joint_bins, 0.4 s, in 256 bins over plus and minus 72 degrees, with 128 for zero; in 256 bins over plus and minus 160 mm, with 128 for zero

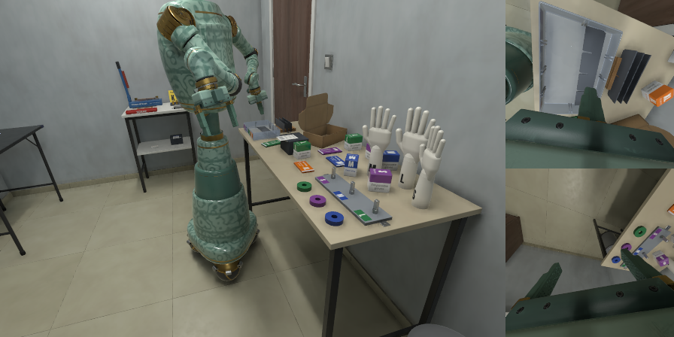R joints 42 -10 71 118 101 137 68, 330 -510 283, 32 -12 -94, 36 93 1, 110. L joints 11 66 -73 133 39 -91 49, 196 298 134, 22 15 -97, 79 55 26, 0. Torso joints 521. Base. Camera 718 -1253 525, -33 84 -43, 94 34 -5

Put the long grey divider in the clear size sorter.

128 128 128 128 128 128 128 255 126 128 127 127 125 131 128 0 128 128 128 128
